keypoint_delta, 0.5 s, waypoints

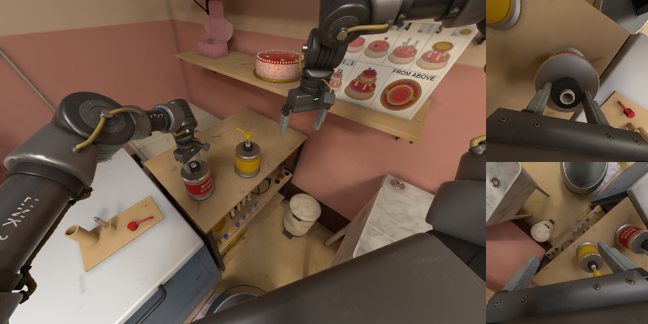R 178 295 422, 0 100 0, -96 0 -29, 110. L -219 534 482, 0 100 0, -48 0 -88, 57. Camera 709, 0 73 69, 100 0 0

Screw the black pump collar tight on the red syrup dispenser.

R500500500 L500499500496500496504501502
